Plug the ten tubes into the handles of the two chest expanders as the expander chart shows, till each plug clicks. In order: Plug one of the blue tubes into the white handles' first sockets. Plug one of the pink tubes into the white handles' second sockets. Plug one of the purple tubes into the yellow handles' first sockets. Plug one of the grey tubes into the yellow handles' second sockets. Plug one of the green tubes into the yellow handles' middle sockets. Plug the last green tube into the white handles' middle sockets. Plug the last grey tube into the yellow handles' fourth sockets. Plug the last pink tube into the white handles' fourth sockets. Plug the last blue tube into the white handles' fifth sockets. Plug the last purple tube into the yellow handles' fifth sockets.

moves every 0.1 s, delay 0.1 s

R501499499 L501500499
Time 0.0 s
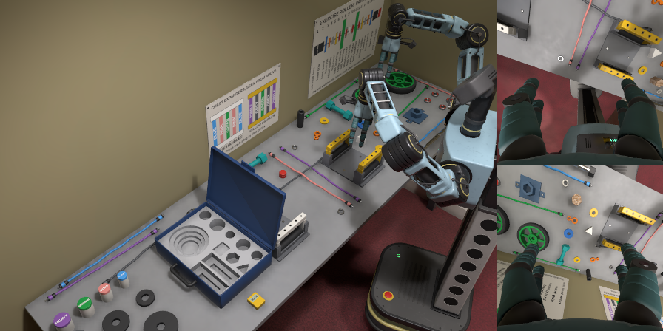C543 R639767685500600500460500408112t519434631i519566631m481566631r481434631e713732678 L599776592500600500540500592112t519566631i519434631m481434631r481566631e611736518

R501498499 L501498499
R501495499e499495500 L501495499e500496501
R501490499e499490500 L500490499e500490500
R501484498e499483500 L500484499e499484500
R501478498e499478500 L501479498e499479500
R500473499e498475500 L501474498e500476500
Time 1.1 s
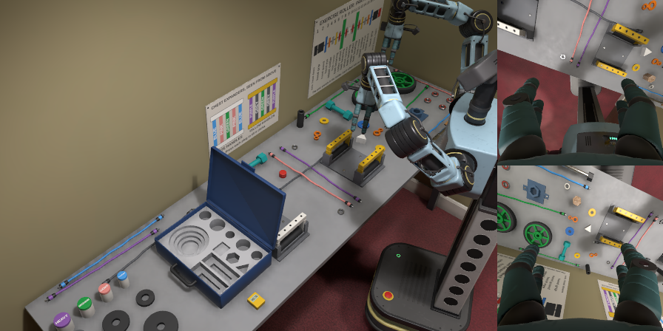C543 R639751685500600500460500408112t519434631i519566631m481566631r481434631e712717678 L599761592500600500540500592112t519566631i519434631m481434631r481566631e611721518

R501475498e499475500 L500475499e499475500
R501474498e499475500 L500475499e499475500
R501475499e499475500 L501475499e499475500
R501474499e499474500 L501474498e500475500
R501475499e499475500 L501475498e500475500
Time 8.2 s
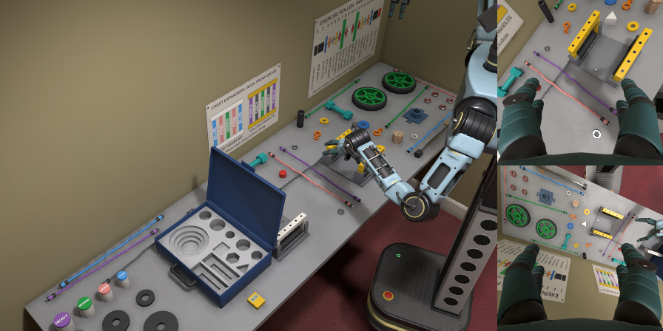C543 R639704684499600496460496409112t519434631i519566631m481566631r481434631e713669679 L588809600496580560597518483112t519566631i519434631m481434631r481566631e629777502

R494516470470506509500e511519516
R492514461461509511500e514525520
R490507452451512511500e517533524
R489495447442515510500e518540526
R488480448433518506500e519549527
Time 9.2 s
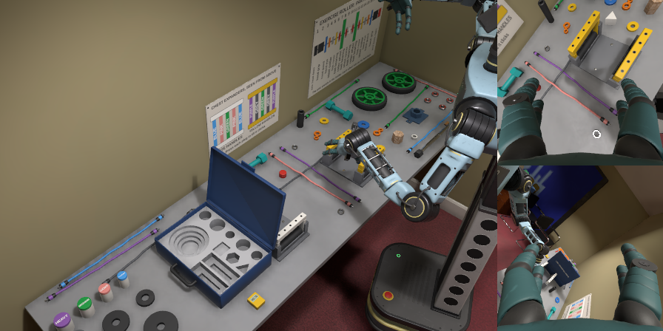C543 R623694656451488414445428541112t519434631i519566631m481566631r481434631e726703697 L588809600496580560597518483112t519566631i519434631m481434631r481566631e629777502

R440577537420531458500e499595497
R443613512441526452500e493586490
R453637493476524451500e490569487
R468646489516520453500e490549487
R486642497543513456500e492536488
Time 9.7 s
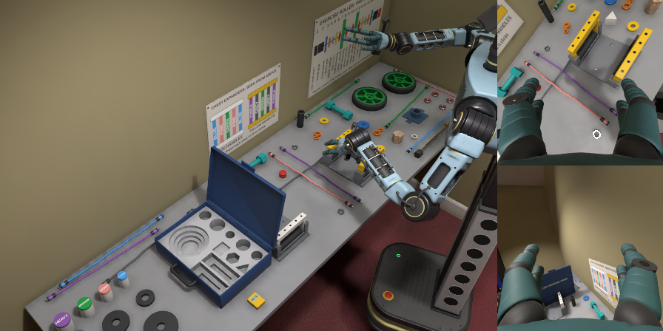C543 R598734668406480471467520592112t519434631i519566631m481566631r481434631e726740696 L588809600496580560597518483112t519566631i519434631m481434631r481566631e629777502

R501630504553503458500e492531488
R512615505551495461500e490532486
R519597497542488463500e488534484
R522581488533483467500e486534482
R524566481525480470500e485532481
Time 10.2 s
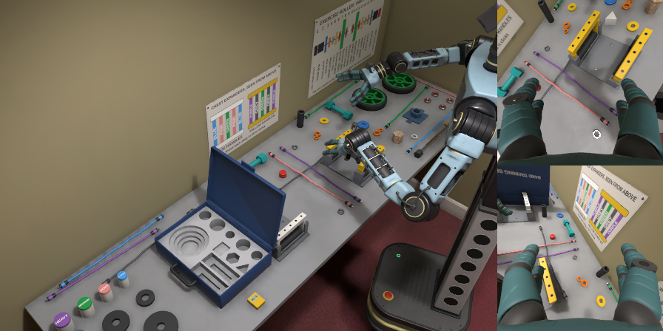C543 R599788669416551483464470588112t519434631i519566631m481566631r481434631e722756690 L588809600496580560597519483112t519566631i519434631m481434631r481566631e629777502

R525553478518478474500e486527481
R525541478513479478500e487523483
R522531481509481482500e489518486
R518522484506484487500e491514489
R512514489504489491500e493509492
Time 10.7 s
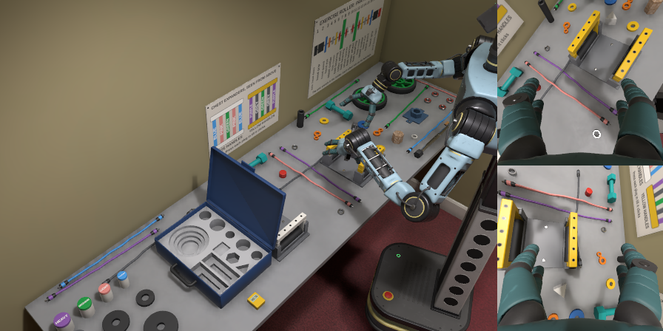C543 R609809661442578478431467565112t519434631i519566631m481566631r481434631e717767682 L588809600496580560597518483112t519566631i519434631m481434631r481566631e629777502

R507507493502494495500
R503502497
hold
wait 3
R501499499
hold
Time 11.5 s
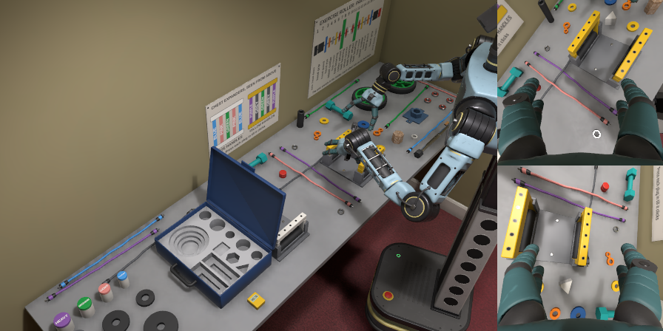C543 R613813658451584475423471556112t519434631i519566631m481566631r481434631e716769680 L588809600496580560597518483112t519566631i519434631m481434631r481566631e629777502

hold
R501499499
B499497496
B497490485
B494481470
B491472455
B489465444
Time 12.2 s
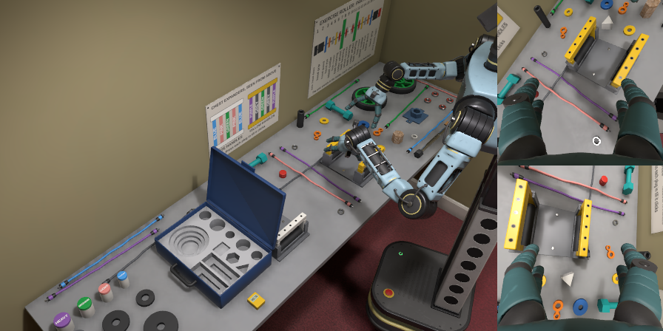C543 R617812662451584477424471559112t519434631i519566631m481566631r481434631e724769683 L590810605498579561596518480112t519566631i519434631m481434631r481566631e629777508

B486460436
B485457431
B485456429
B485457431
B486461437
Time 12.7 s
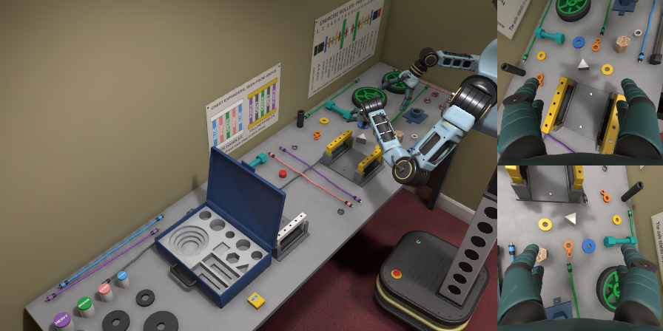C543 R656813695446584489440471575112t519434631i519566631m481566631r481434631e766769690 L617809645512580559589518458112t519566631i519434631m481434631r481566631e632777543

B488466446
B491474458
B495482472
B498492487
hold
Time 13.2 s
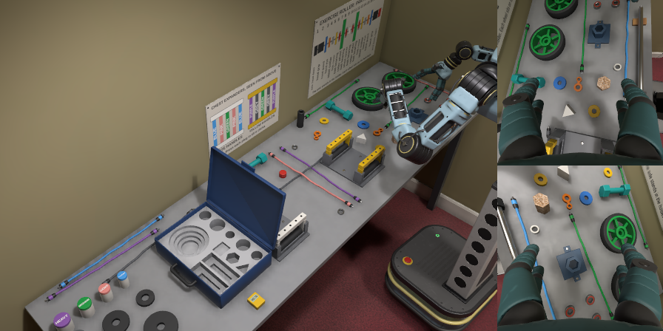C543 R698813715445583500457471586112t519434631i519566631m481566631r481434631e799770688 L649809675523580556578519440112t519566631i519434631m481434631r481566631e640777569

hold
hold
hold
hold
hold
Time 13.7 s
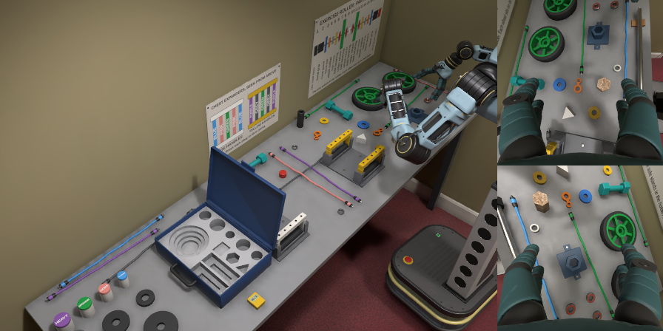C543 R698813715445584501457471586112t519434631i519566631m481566631r481434631e800769687 L649809675524579556578518440112t519566631i519434631m481434631r481566631e641777569

hold
hold
R504503501500499498500t500510500i500491500m500491500r500510500 L503502498498501500500t500491500i500510500m500510500r500491500
R511507503501498497500t500512500i500488500m500488500r500512500 L507506498496502500500t500488500i500512500m500512500r500488500
R521514508502497493500t500511500i500489500m500489500r500511500 L514512498491503500500t500489500i500511500m500511500r500489500
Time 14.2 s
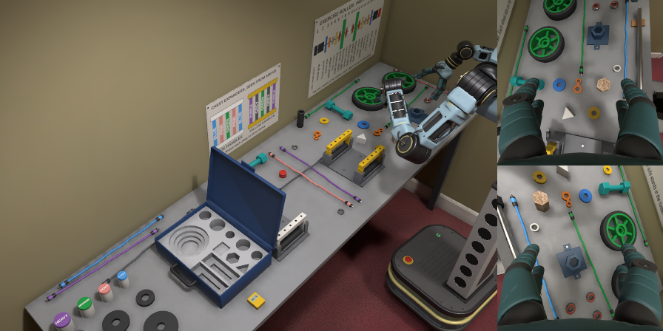C543 R698813715446584500457472586111t519436631i519564631m481564631r481436631e800769688 L649810675524580555578518440112t519564631i519436631m481436631r481564631e641777570

R530521512502496490500t500511500i500489500m500489500r500511500 L520518497487505501500t500489500i500511500m500511500r500489500
R539527515503494486500t500511500i500489500m500489500r500511500 L526523497484506501500t500489500i500511500m500511500r500489500
R545531518503493484500t500511500i500489500m500489500r500511500 L531527496482506502500t500489500i500511500m500511500r500489500
R548533517503492483500t500511500i500489500m500489500r500511500 L535531494481505504500t500489500i500511500m500511500r500489500
R550532516502492483500t500511500i500489500m500489500r500511500 L538533492482504507500t500489500i500511500m500511500r500489500
